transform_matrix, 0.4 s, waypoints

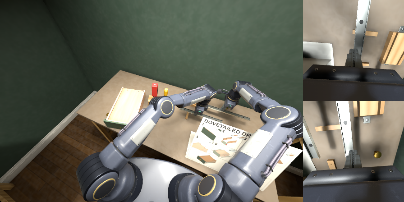R 606 -426 900, 0 0 -100, 97 -25 0, 1. L 529 -225 900, 0 0 -100, 97 -24 0, 1. Base. Camera 50 10 1582, 62 11 -78, 17 -99 0
right matrix: 0.251 0.968 0.002 0.606 0.968 -0.251 0.000 -0.426 0.000 0.002 -1.000 0.900; gripper: 0.001
left matrix: 0.245 0.970 -0.002 0.529 0.970 -0.245 0.003 -0.225 0.003 -0.002 -1.000 0.900; gripper: 0.001
base: 0.000 0.000 0.000

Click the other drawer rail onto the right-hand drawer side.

right matrix: 0.251 0.968 0.002 0.605 0.968 -0.251 0.000 -0.427 0.000 0.002 -1.000 0.900; gripper: 0.000
left matrix: 0.245 0.969 -0.001 0.529 0.969 -0.245 0.002 -0.227 0.002 -0.001 -1.000 0.900; gripper: 0.000
base: 0.003 0.022 -0.030
